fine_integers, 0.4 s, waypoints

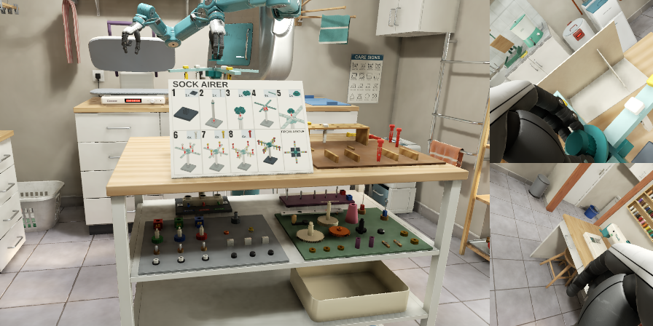R 377 -421 1235, 5 0 -100, 100 0 5, 27, tips 15 18 124, 15 76 125, 6 44 75. L 421 155 1219, 3 1 -100, -57 -82 -2, 25, tips 16 -27 124, 24 -67 125, 7 -67 125. Base. Camera 1550 1126 1208, -78 -57 -27, -59 80 2
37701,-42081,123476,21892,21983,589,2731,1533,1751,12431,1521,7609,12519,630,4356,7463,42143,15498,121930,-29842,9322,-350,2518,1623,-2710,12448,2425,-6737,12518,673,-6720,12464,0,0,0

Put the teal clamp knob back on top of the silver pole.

37700,-42080,123459,21896,21985,592,2689,1545,1738,12431,1518,7610,12517,631,4360,7477,42767,15874,121215,-29991,9189,68,1034,1817,-4524,11941,2281,-5798,12256,640,-5915,12183,-6,-2,0
